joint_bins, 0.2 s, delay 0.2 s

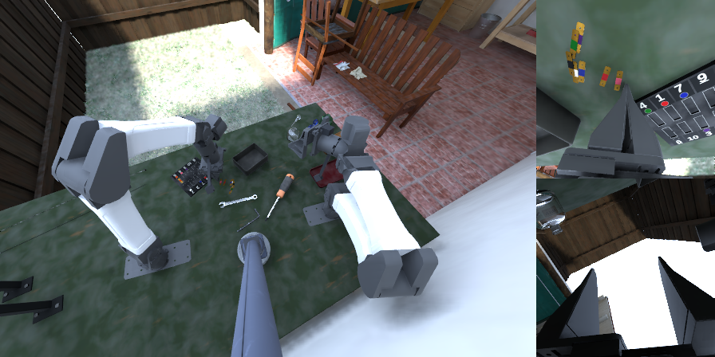R joints -13 -66 164 9 47 0, 288 -235 986, 84 50 -22, -47 86 20, 75. L joints 41 19 107 49 91 25, 292 78 863, 9 -5 -100, 27 96 -2, 0. Camera -96 -18 1478, 48 -13 -87, -27 -96 0

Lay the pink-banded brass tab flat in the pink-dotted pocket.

128 128 128 128 128 128 255 129 145 106 146 123 127 0
